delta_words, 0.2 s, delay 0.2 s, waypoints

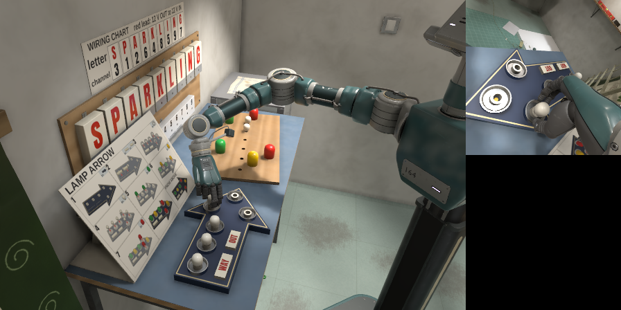R -44 696 810, -1 100 -1, 37 0 -93, 35, tips 15 22 124, 24 72 125, 6 72 125, -10 40 66, -22 39 60. Base. Camera 758, 2 55 83, 100 -3 0

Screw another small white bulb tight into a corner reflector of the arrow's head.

R left 1 near 1 tipaway 1 ccw 52 close 1t500500500i500499500m500501500r500500500l501500499 B500500500
